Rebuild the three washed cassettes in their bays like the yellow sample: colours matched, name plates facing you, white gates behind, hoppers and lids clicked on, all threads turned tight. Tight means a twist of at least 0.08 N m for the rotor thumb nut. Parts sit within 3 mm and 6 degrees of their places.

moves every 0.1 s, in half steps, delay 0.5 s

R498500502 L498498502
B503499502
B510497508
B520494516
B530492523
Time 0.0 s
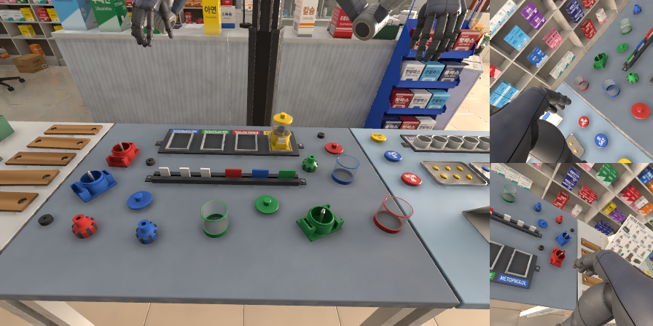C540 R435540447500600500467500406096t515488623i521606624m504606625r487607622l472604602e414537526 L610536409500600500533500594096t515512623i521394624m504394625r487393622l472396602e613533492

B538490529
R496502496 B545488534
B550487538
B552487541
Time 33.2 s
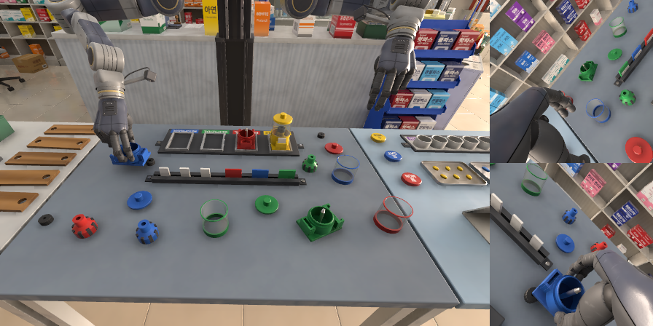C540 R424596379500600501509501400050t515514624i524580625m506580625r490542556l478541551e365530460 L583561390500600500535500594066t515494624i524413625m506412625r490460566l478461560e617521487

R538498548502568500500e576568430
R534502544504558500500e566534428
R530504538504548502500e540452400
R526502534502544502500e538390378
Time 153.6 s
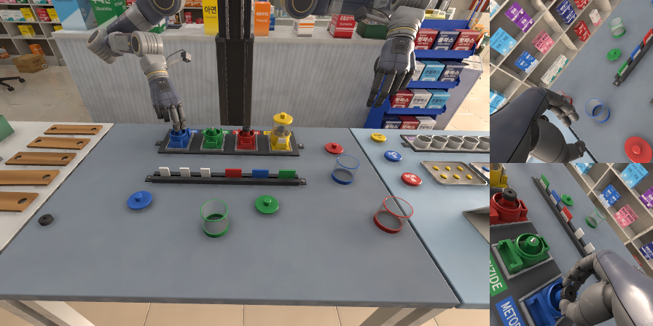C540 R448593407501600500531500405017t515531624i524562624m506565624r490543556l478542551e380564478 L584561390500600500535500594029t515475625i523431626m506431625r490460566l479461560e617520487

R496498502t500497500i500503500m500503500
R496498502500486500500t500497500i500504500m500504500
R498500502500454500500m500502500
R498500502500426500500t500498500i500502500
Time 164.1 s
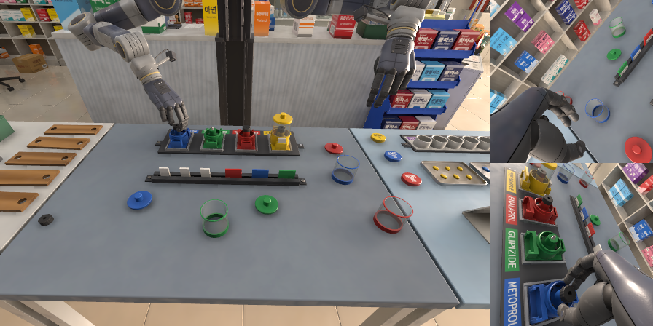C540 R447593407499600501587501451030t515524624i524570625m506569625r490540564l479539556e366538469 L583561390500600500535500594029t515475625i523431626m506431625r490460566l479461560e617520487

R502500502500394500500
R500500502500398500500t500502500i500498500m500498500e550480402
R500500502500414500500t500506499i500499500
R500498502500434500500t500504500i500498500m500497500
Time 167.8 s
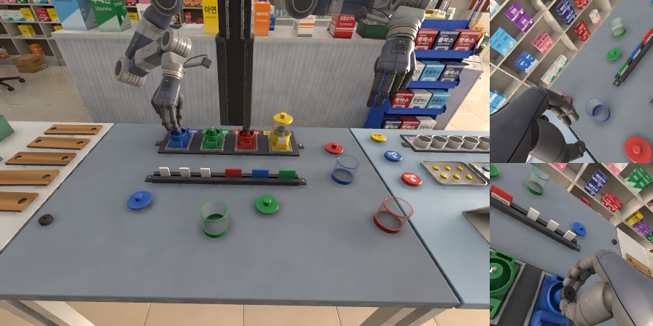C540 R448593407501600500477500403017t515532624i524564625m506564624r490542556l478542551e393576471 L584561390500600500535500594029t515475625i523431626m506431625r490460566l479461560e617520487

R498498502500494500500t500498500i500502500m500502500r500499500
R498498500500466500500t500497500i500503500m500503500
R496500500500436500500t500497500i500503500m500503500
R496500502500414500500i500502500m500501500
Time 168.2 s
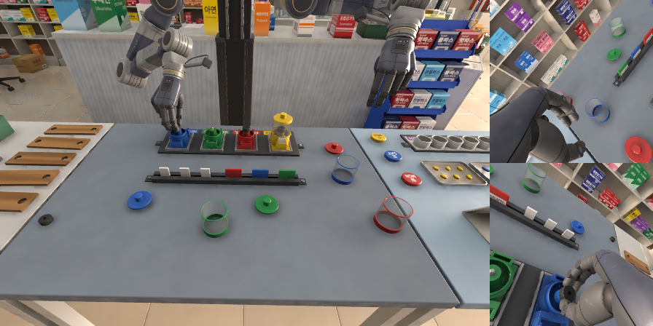C540 R447593407500600500476500403018t515531624i524564625m506565625r490543556l478542551e393576471 L584561390500600500535500594029t515475625i523431626m506431625r490460566l479461560e617520487

R498500504500400498500t500498500
R498500504500400498500t500498500i500501500m500501500r500498503l500499501e422382504
R500498500500404498500t500498500r500499506l501498505
R500496498500408496500t500498500i500501500e462408458
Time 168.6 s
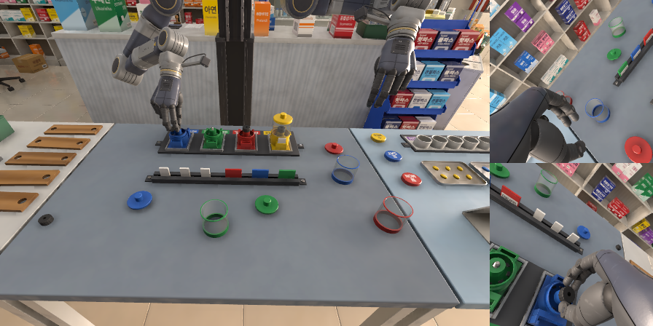C540 R447593407499600501501501400025t515528624i524567625m506568625r490542556l478542551e385569474 L584561390499600500535500594029t515475625i523431626m506431625r490460566l479461560e617520487

R498496498498412496500m500501500r500499504l500499503
R500496498498410498500r500500502l500498503
R500498500500402498500r500500502
R502498500500396498500r500500502l501499502
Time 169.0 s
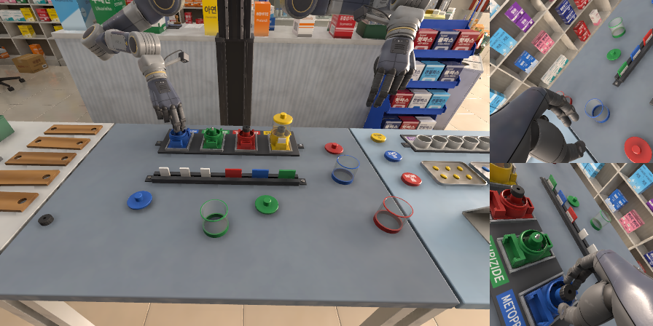C540 R447593408499600501569502428028t515526624i524569625m506569625r490540559l478541552e368544474 L583561390500600500535500594029t515475625i523431626m506431625r490460566l479461560e617520487

R502498500500394498500r500500502l501500502
R502500502500392500500r500500502e538492396
R500500502500394500500
R500498502500400500500l500501501e550480406
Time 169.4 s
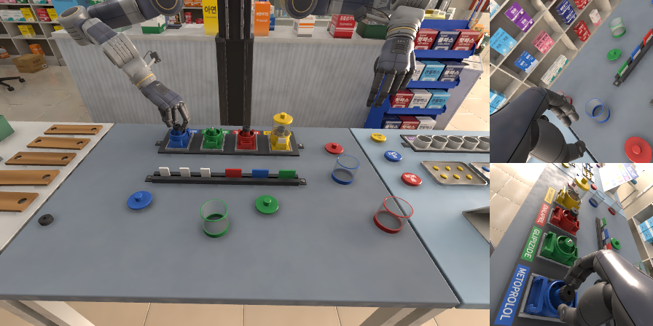C540 R447593407499600501599501490030t515524624i524569625m506570625r490540563l479538557e367536461 L583561390500600500535500594029t515475625i523431626m506431625r490460566l479461560e617520487

R500498502500416500500t501507499i499497500m500497499r500500499l500501500
R500500502500440500500t500504500i500496500m500496500r499500500l500501500
R500502502500472500500
R498502502t500502501i500496501m500496501r500500501
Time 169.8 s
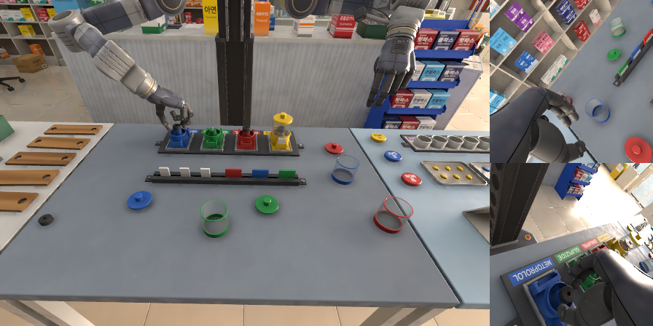C540 R447593407500600500576500565030t515524624i524569625m506570625r490540566l479538559e375535439 L583561390500600500535500594029t515475625i523431626m506431625r490460566l479461560e617520487

Rt500501500i500499500m500499500
Rt501509498i499495499m500496499r500500498l500500499
Rt502516495i499492497m500493497r500500497l500500497
Rt502519493i499491497m500491496
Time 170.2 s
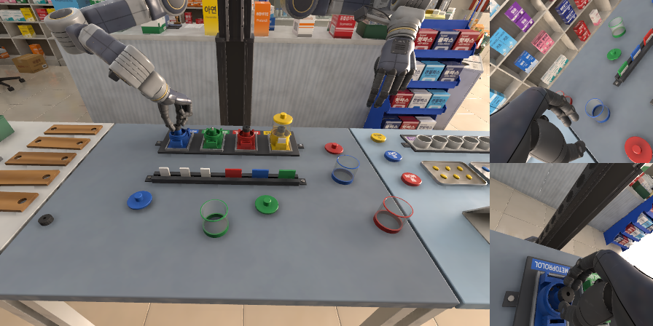C540 R448593407500600501538500592022t515528624i524566625m506566625r490540566l479539559e383533427 L584561390500600500535500594029t515475625i523431626m506431625r490460566l479461560e617520488

R498500502500512500500r500500497l501501497e494496506
R498502502498542500500t501518494i498490497m499491496r500500497
R498502502498570500500l501501498e460514558
R498502502500590500500r500500497l500500498
R498502502500602500500e452518596
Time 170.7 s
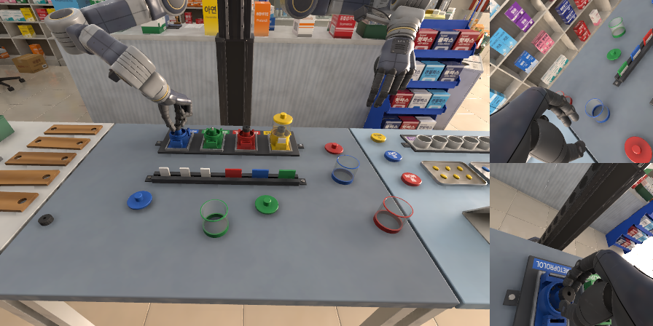C540 R447593407500600501539500592017t515531624i524564625m506564625r490540564l479539557e383533428 L584561390500600500535500594029t515475625i523431626m506431625r490460566l479461560e617520488

R498502502498606500500t502518494m500491497r500501497l500500498
R498502502498608500500e464504604
R498502502500606500500
R496504502500602500500r500501498l500501499
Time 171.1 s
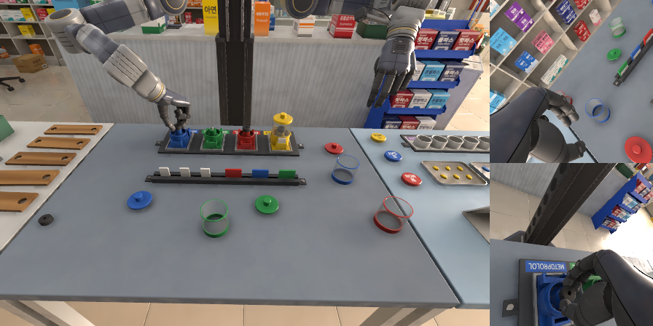C540 R447593407499600500570500571016t515532623i523563625m506563624r490540561l479540555e375536439 L584561390499600500535500594029t515475625i523431626m506431625r490460566l479461560e617520488

R498504502498594500500e496518574
R498504502498588500500
R498504502500586500500m500492497r499502499l500501499e520560548
R498504502500586502500
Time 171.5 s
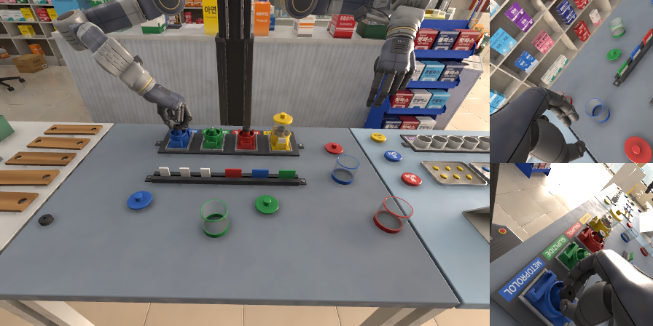C540 R447593407499600501600501498016t515532623i523563625m506563624r490541558l479540552e367537461 L583561390500600500535500594029t515475625i523431626m506431625r490460566l479461560e617520487

R498504502500592502500
R498504500500600502500
R496502500500598502500
R496502500500584502500
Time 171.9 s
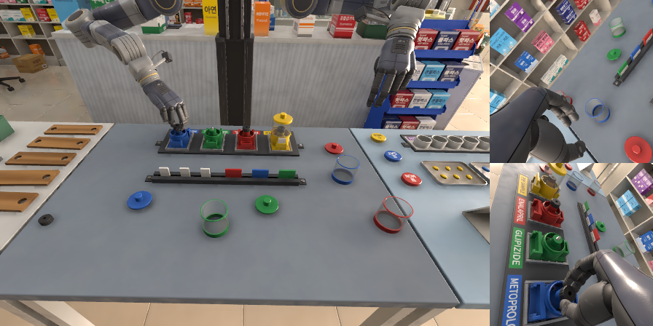C540 R447593407501600501569500427016t515532623i523563625m506563624r490542556l478542551e368544475 L584561390500600500535500594029t515475625i523431626m506431625r490460566l479461560e617520487

R498502502500560502500t501510498i499495499m500496499
R496500502500530502500t500501500i500499500m500499500
R496498502t500499500i500501500m500501500
Rt500498500i500503500m500503500
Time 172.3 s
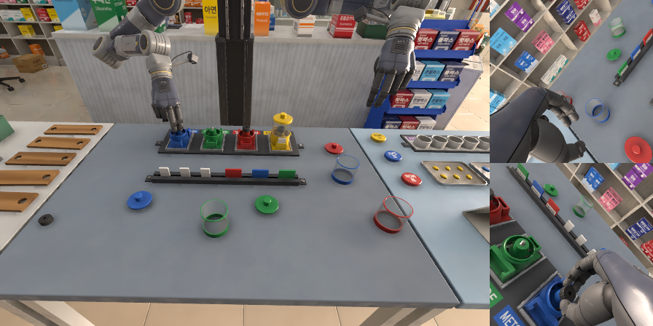C540 R448593407501600500512500401016t515532623i523563625m506563624r490543556l478542551e383568475 L584561390500600500535500594029t515475625i523431626m506431625r490460566l479461560e617520487

R498498502500484500500t500497500i500504500m500504500
R496498502500454500500
R496500502500426500500
R498502502502406500500t501498500i500501500m500501500r500499502l500499501e412402534
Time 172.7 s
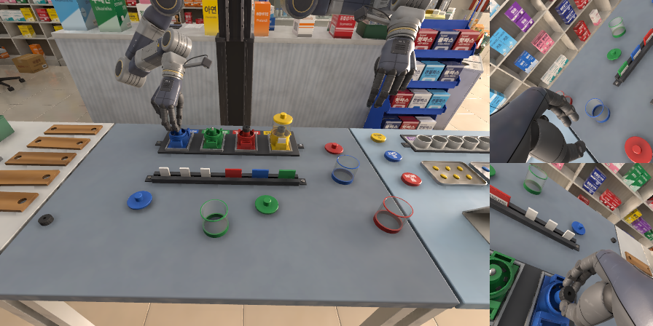C540 R447593407501600500476500403019t514530624i523563625m506564625r490543556l478542551e393576471 L584561390500600500535500594029t515475625i523431626m506431625r490460566l479461560e617520487

R498500502500398500500t501498500i500502500m500501500r500498506l501498505
R498498502500402498500t501498500m500502500r500499504l501497505
R498498500500406498500t500498500r501497504l501498505e448394466
R500496496498410498500r501498504l500500503
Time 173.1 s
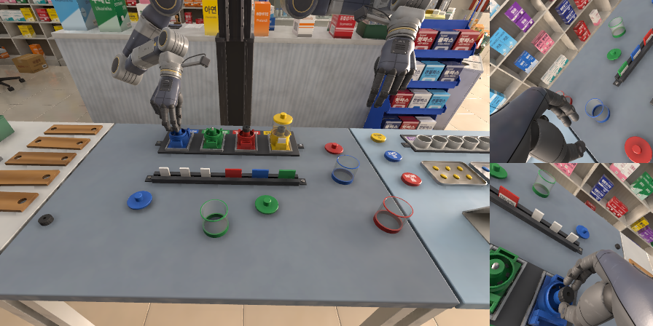C540 R447593407500600500500500400025t514527624i524567625m506568625r490543556l478542551e382566475 L584561390499600500535500594029t515475625i523431626m506431625r490460566l479461560e617520487

R502496496498412498500m501500500l500500503
R502498498500406498500r500500502
R502498502500398498500r499501502l501500502
R502498502500394498500
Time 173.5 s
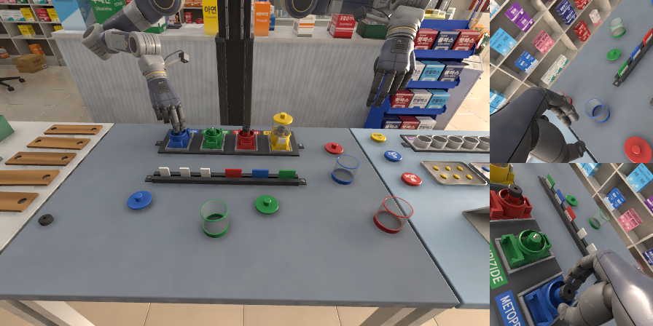C540 R447593408499600501567502426029t515525624i524569625m506569625r490541560l478540555e367542473 L583561390500600500535500594029t515475625i523431626m506431625r490460566l479461560e617520487

R502498502500394498500
R502498502500394500500e544488394
R502500502500394500500t500501500i500499500m500499500
R502500502500406500500t500503500e550482414
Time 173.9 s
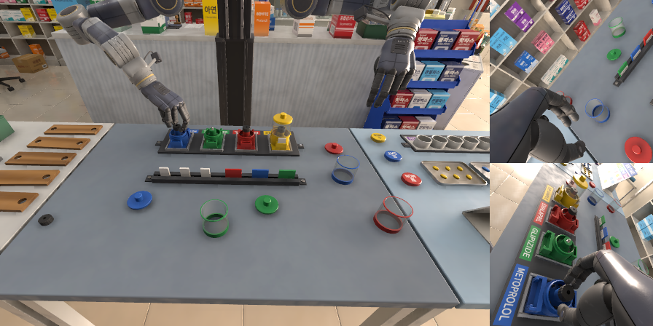C540 R447593406499600500599501488030t515524624i524570625m507570625r491539564l478539559e367536458 L583561390500600500535500594029t515475625i523431626m506431625r490460566l479461560e617520487

R500500502500424500500t500500501
R500500504500454500500t500503500i500496500m500496500
R498502504500482500500t500504500i500496500
Rt500505500i500495500m500496500
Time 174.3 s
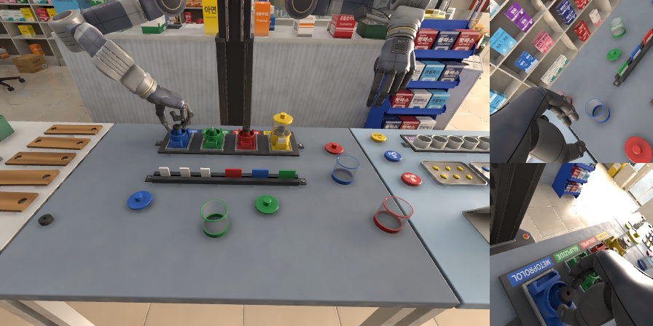C540 R447593406500600500577500564030t515524624i524570625m507570625r490540566l479540560e376535436 L583561390500600500535500594029t515475625i523431626m506431625r490460566l479461560e617520487

Rt500504500i500496500m500496500
Rt500504499i500498500m500499500
Rt501512496i499495498m499496498r500501498l500500498
Rt502520493i499491496m499492496r500500497
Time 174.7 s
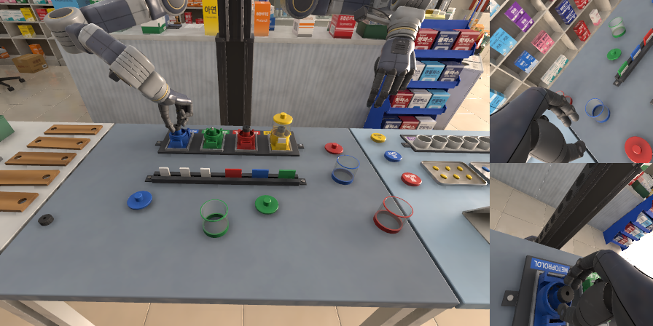C540 R448593407500600500539500592026t515526624i524567625m507567625r490540566l479540560e383533427 L584561390500600500535500594029t515475625i523431626m506431625r490460566l479461560e617520488

R500500500500524500500t503523492i498489496m499490496l501500497e488500514
R500502500500554500500t503521492i498488496r500500497
R498502502498578500500t503522492i498487496m500490496r500500497l501500498e456514566
R496502502498594500500l500500498
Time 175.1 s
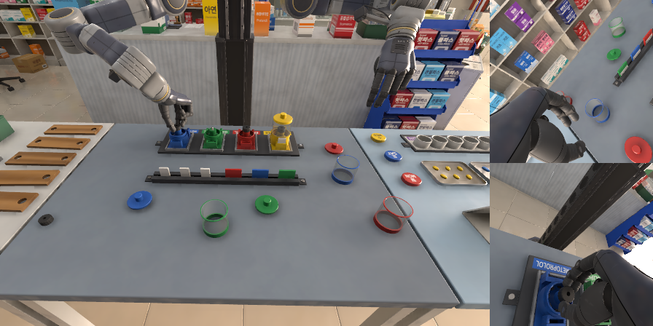C540 R448593407500600500538500592019t515530624i524564625m506564625r490540565l479540559e383533427 L584561390500600500535500594029t515475625i523431626m506431625r490460566l479461560e617520488

R496504502500602500500r500500497l500500498e454518596
R496506502500604500500
R496506502500602500500r500501497l500501498e468506600
R496508502500602500500
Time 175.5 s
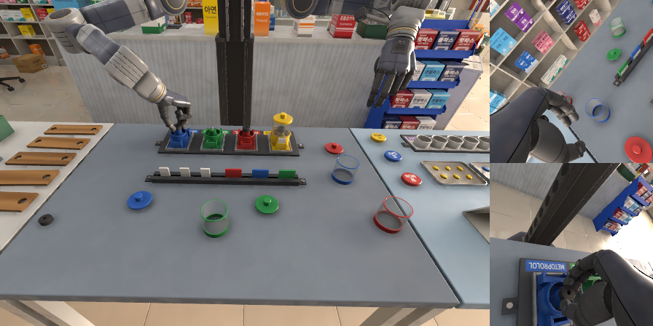C540 R448593407500600500569500573016t515532623i524564625m506563624r490540561l479540556e377534436 L584561390499600500535500594029t515475625i523431626m506431625r490460566l479461560e617520488

R496508502500600500500
R496508504500594502500t504521492i497487496r500501499l500501498e502534574
R496508502500590502500e518564566
R496508502500588502500e532580554
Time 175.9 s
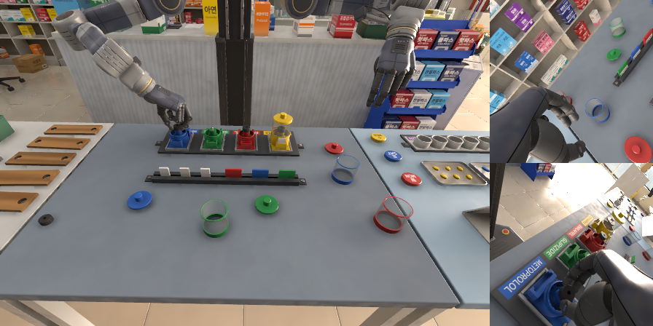C540 R447594407500600501600500503016t514532623i524564625m506562624r490540559l479540554e368537457 L584561390500600500535500594029t515475625i523431626m506431625r490460566l479461560e617520487

R494508502500586502500t509522492r500501499e542584536
R494506500498580502500e544576516
R492506498498566502500
R490504498500538502500t512522493i498490497m499488496r499501499
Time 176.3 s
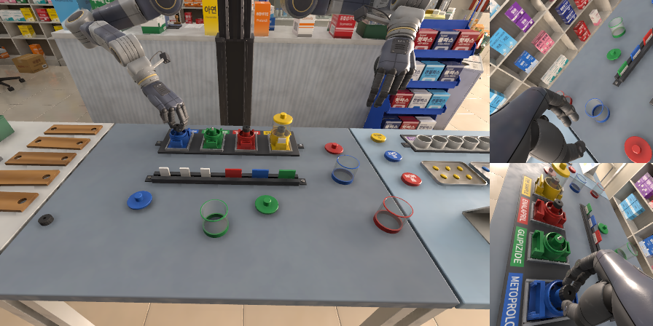C540 R447594407501600501576500435015t511532623i524563625m506563624r490541557l478541552e368543474 L584561390499600500535500594029t515475625i523431626m506431625r490460566l479461560e617520487

hold
Rt513522492i497488496m499492497
Rt511520493m500494498
Rt511517494i498490496m500497498
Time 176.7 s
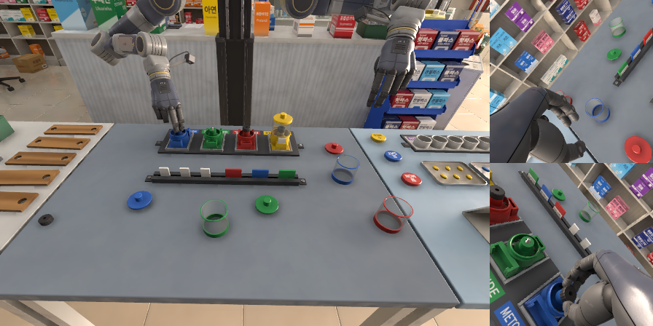C540 R448594407502600499529499404015t508532623i524561624m507564624r490542556l478542551e377560479 L584561390499600500535500594029t515475625i523431626m506431625r490460566l479461560e617520487

R498498502t511516495i498490497m500497499
R500494502t508511497i499493498m500498499
R500494502t502503500i499497500m500499500
R500494502t499499500i499500500m500501500
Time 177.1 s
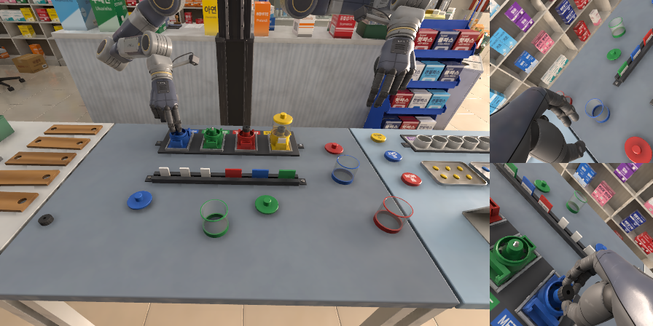C540 R447594407501600500524499403014t512532623i524564625m506560624r490543556l478542551e378561479 L583561390500600500535500594029t515475625i523431626m506431625r490460566l479461560e617520487

Rt499498500i499501500m500502500
R500492502t500500499i500499500m500500499
R496474500t500499500i500500499m500501500
R488462490t501493500i500506499m500507500r500499501l500499501
R466472460t502489501i500509500m500511502r500499502l500500503
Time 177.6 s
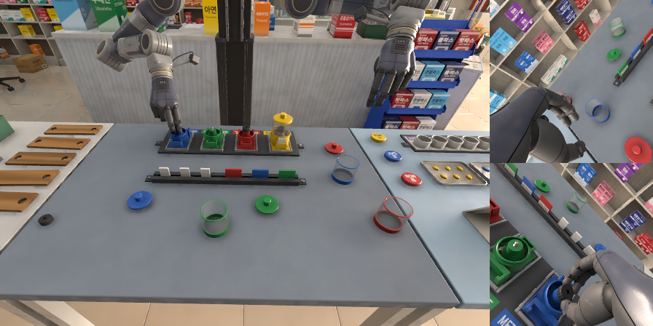C540 R447593407501600500524500403017t512531624i524565626m506561624r490543556l478542551e378561478 L583561390500600500535500594029t515475625i523431626m506431625r490460566l479461560e617520487

R444488432m500510501r500498506l500499503
R434498420t502495500m500506501r500499504l501497504
R434504418t501498500l501498505
R434506418t501499500r501498503l501500503
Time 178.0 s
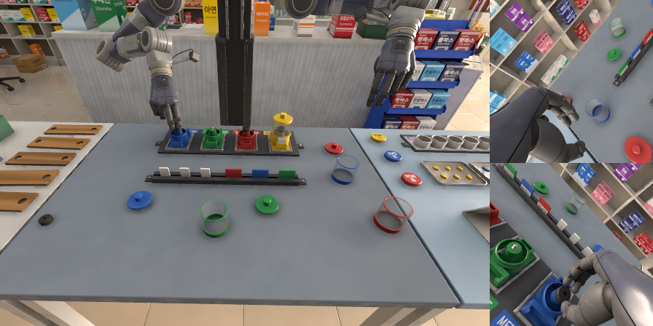C540 R446589407501600500524500403019t512530623i524565625m506562624r490543556l478542551e378561475 L584561390500600500535500594029t515475625i523431626m506431625r490460566l479461560e617520487

R434506418r501498503l501501503
R434508418r500499503l501500502e490476464
R432510418m500501500
R432510420r500501501
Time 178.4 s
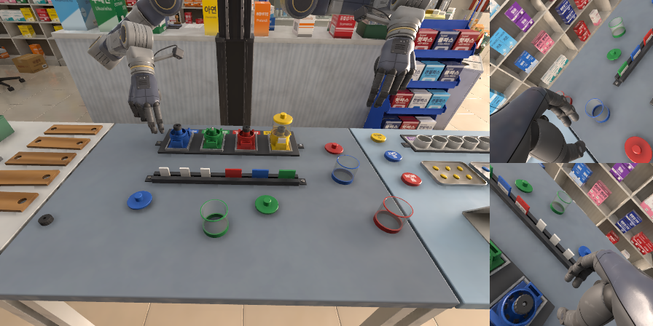C540 R434587391501600500524500403039t514520624i524574626m506573625r490541561l478539555e375556470 L583561390500600500535500594029t515475625i523431626m506431625r490460566l479461560e617520487

R434510420498498500500r500501501
R434512420r500501501
R436514420r500501501
R436514420e514478440
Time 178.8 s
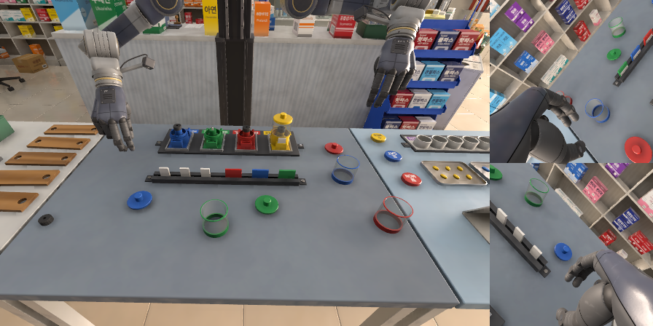C540 R420589372501600501524500403040t515519624i524574626m506574625r490539564l479539559e373551462 L583561390500600500535500594029t515475625i523431626m506431625r490460566l479461560e617520487

R434516420
R434518422
R444524432
R462528454
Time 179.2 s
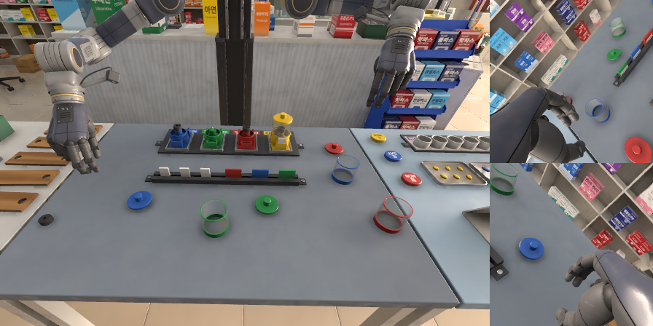C540 R405591354501600500525500403040t515519624i524574626m506574625r490540565l479539559e374548451 L583561390500600500535500594029t515475625i523431626m506431625r490460566l479461560e617520487

R480528478
R492516494500500502500
hold
hold
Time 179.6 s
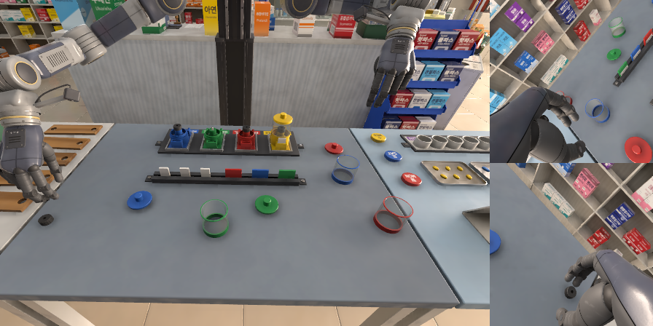C540 R390596334501600500525500403040t515519624i524574626m506575625r490540566l479539559e381544436 L583561390500600500535500594029t515475625i523431626m506431625r490460566l479461560e617520488

hold
R504504498
R510508494498500502500
R508524496
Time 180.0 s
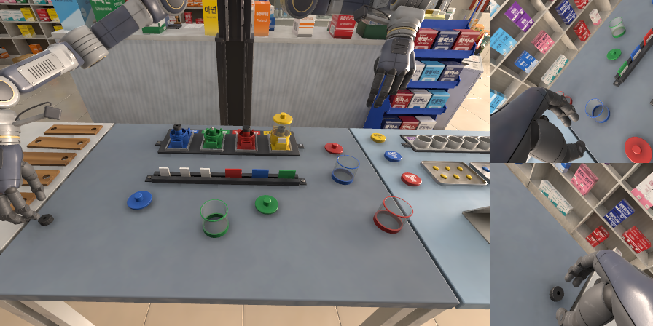C540 R387600331501600500525500403040t515519624i524574626m506575625r490540566l479539559e384544432 L583561390500600500535500594029t515475625i523431626m506431625r490460566l479461560e617520488

R504536502t500504500i500496500m500496500
R500532502i500497500m500499500
R498522502t501510499i499494499m500495499r500500498l500500498
R500510502t500501500i500498500m500499500r499500500l500500501
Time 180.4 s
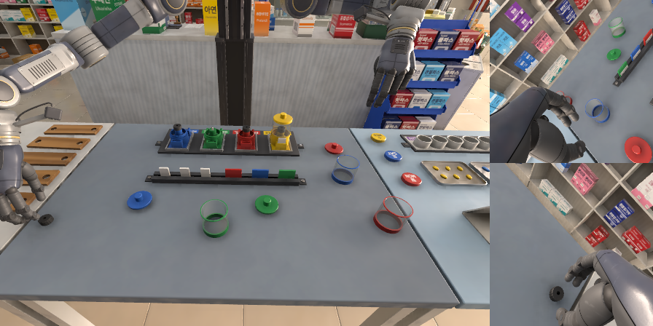C540 R388601330500600500525500403040t515519624i524574626m506575625r490540566l479539559e384545432 L583561390500600500535500594029t515475625i523431626m506431625r490460566l479461560e617520488

Rt501508499i500495499m500495499r500500499l500500499
Rt500497501i500501501m500500501r500500501l500500501
Rt500501500i500497500m500497500r500500501
Rt499502501i500496501m500496501
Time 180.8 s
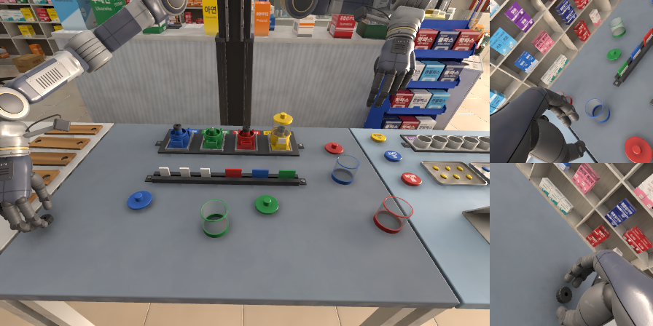C540 R388607330499600500525500403034t515522624i524571626m506572625r490540566l479539559e387548431 L583561390500600500535500594029t515475625i523431626m506431625r490460566l479461560e617520488

Ri500495500
Rt500504500i500496500m500495500
Rt500504499i500496499m500498499
Rt501512497i499493498m500495498r500500498l500500498
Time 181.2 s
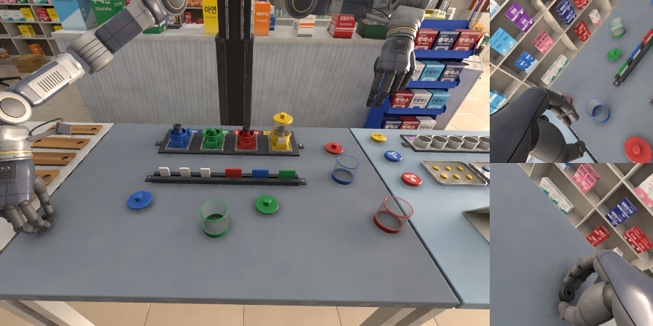C540 R388608330499600499525500403027t515527624i523568625m506569625r490540565l479539559e387548431 L583561390500600500535500594029t515475625i523431626m506431625r490460566l479461560e617520488

Rt502520494i498490497m500492497r500500497l501500497
Rt502521493i498489496m500491496
Rt503521493i498488496m500491496r500500497l501501497
Rt503520493r500500497
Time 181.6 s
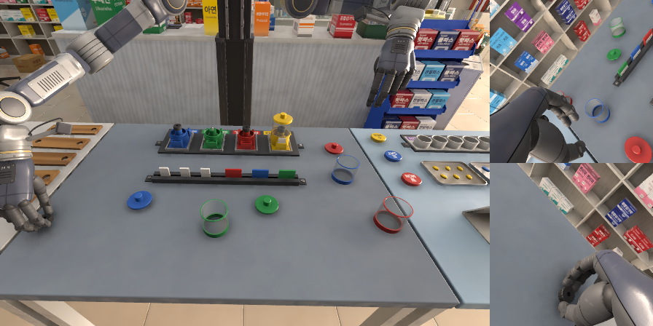C540 R388608330499600500525500403020t515529625i524564626m506564625r490540566l479539560e387548431 L583561390500600500535500594029t515475625i523431626m506431625r490460566l479461560e617520488

Rl500500498
Rm500491497r500500497l500500498
Rt503519494l500500498
hold
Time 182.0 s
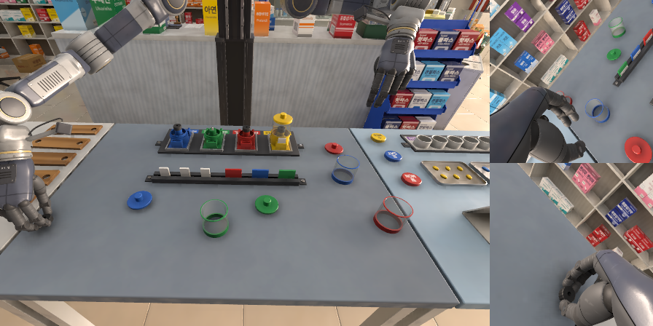C540 R388608330499600500525500403016t514531624i523563625m506563625r490540563l479539557e387548431 L583561390500600500535500594029t515475625i523431626m506431625r490460566l479461560e617520488

Rt502518494i499489497m500492497r500501498l500501498
R500498502t502516495i499490497
Rt502515495m499493497r500501498
Rt502514496i498492498m499494498r499501499l500501499
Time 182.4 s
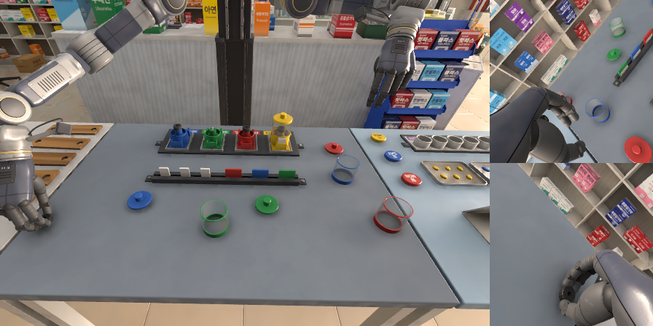C540 R388608330499600500525500403016t515531624i523562625m506563625r490540560l479540554e387548431 L583561390500600500535500594029t515475625i523431626m506431625r490460566l479461560e617520488

Rt502512497
Rm500495498r500501499
R500498502t502511497i499493498r500502499
R506490508500496498500t502510497i499494498m500496499
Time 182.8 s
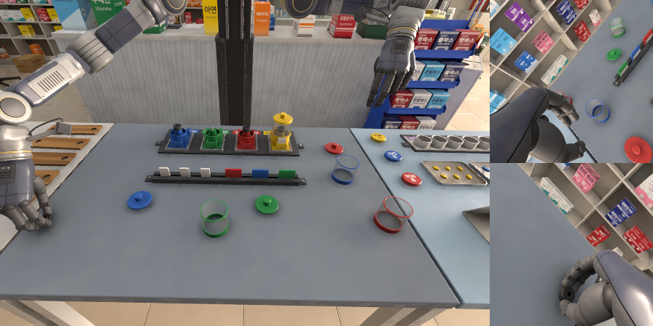C540 R388608330499600500525500403017t515531624i524562626m507563625r490541557l478541552e387548431 L583561390500600500535500594029t515475625i523431626m506431625r490460566l479461560e617520488

R514476516500488498500m500497499e486492506
R530466530500472500500t502509498
R552466550500452500500t502510497
R568472562502440500500t502512497i499493498m500495498
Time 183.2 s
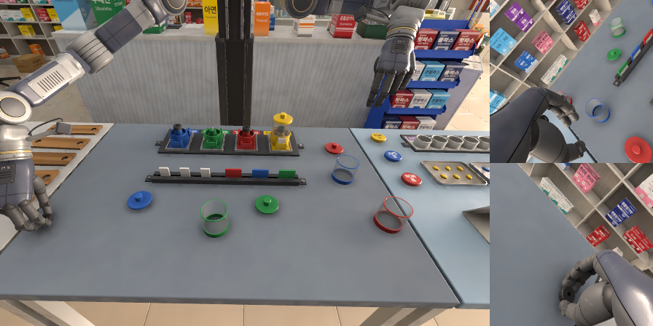C540 R388608330499600500525500403017t515530624i524562626m506563625r490542556l478542551e387548431 L583561390500600500535500594029t515475625i523431626m506431625r490460566l479461560e617520488

R574474568502436500500
R576476568500434498500t502513496i499492497e492502512
R574478568500434498500e494498506
R574478570502434500500e500498498
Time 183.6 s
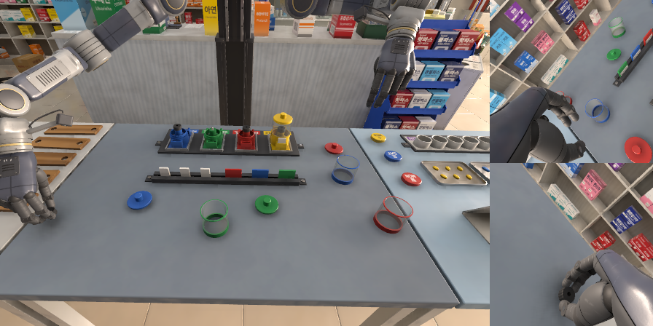C540 R394603334500600500540500408018t515530624i524562626m506563625r490543556l478542551e383548435 L583561390500600500535500594029t515475625i523431626m506431625r490460566l479461560e617520488

R576480570502432500500t502514496i498492498m500494498e504498492
R576482570502432498500t502517495i498490497m500493497e508498488
R576482568502434498500e510496484
R576482568502434500500i498490497e512494478
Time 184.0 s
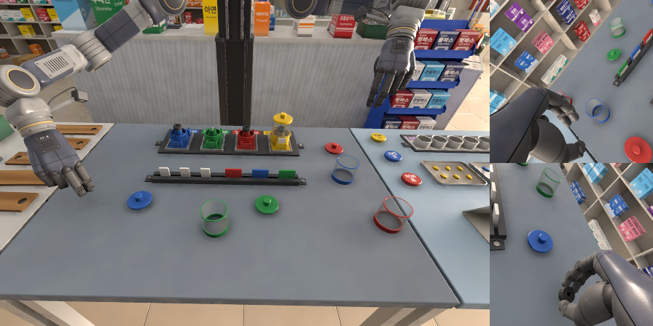C540 R410597349500600499578500438017t515530624i524562625m506563625r490543556l478542551e381549439 L583561390500600500535500594029t515475625i523431626m506431625r490460566l479461560e617520488

R576482568502434500500t502516495e514494474
R574484570502434500500t502515496i498491497m500494498e518494470
R574486568500434500500e524494466
R574486568500434498500t502514496e528494464
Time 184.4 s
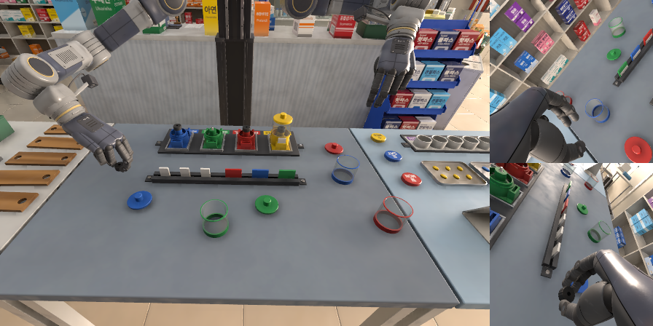C540 R426593364500600500599500484017t515531624i524562626m506563625r490543556l478542551e382548438 L583561390500600500535500594029t515475625i523431626m506431625r490460566l479461560e617520488

R574486568502434498500t502513496i498492498m500495498e534492458
R574488568502436500500t502512496e540492454
R574492568500436500500t502512497i498493498m500496498e548494454
R572494566500436500500t502511497e550480450
